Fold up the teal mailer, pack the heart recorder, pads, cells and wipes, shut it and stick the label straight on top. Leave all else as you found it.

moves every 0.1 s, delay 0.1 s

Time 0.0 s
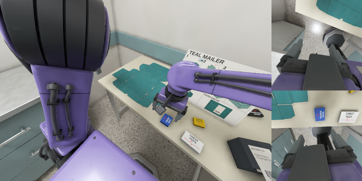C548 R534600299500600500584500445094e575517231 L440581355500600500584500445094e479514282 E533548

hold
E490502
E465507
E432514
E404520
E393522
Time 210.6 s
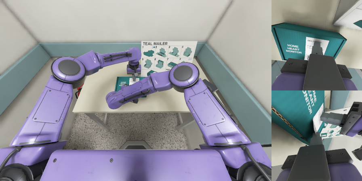C555 R500634347551545574500414552000e544566305 L498638366501600500600499499000e443562306 E500555

hold
hold
R500499500500500500510
R500497499500500500509
R500492487
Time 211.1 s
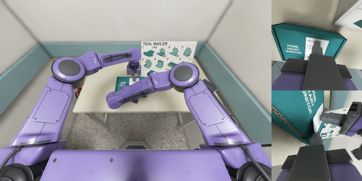C555 R500634347551544574501414551001e544566305 L498638366501600501600499499000e443562307 E500555

R502487474498500500500
R516484468493500500500e514472497
R533482471487501500500e537474501
R551483483482501500500e562481504
R561483494479501500512e577489502 L500504500
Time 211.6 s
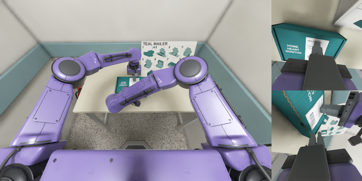C555 R504629338550549571501417556009e548558305 L498638367501600501600499499000e443562307 E500555

R566485504479501500500e585496497 L500500500
R566485509480501500527e584503491 L500495499
R561487510483500500500 L500493491
R552489509486500500517 L499491482
R534492505491500500500 L499495474
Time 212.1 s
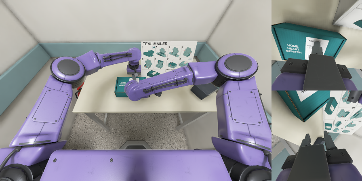C555 R529623337550567555501436577048e580557302 L498638365501600500600499499000e442561305 E500555

L498501472e484486496
L499507480e489495498
L499511490
L500511497
L500509499
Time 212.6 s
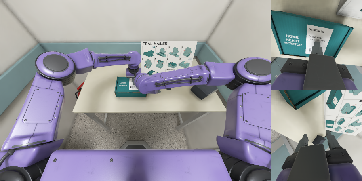C555 R538621339550571549501443582065e590557300 L497638357501600500600499499000e437556305 E500555

hold
L500506499
L500500499
L500495498
L500491490
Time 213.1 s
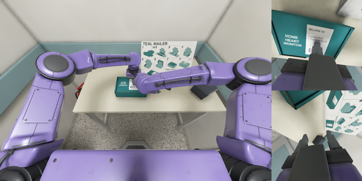C555 R538621339550571549501442582065e590557300 L497638357501600501600499499000e437556305 E500555

L500490482
L499495474e488487495
L499501473e489490496
L499507481e493497499
L500510490
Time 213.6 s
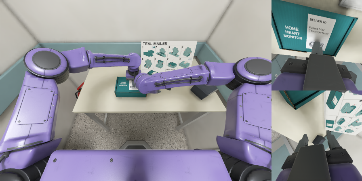C555 R538620339550571549501442582065e590557300 L497636350501600500600499499000e433552303 E500555

L500511496
L500509499
hold
hold
hold
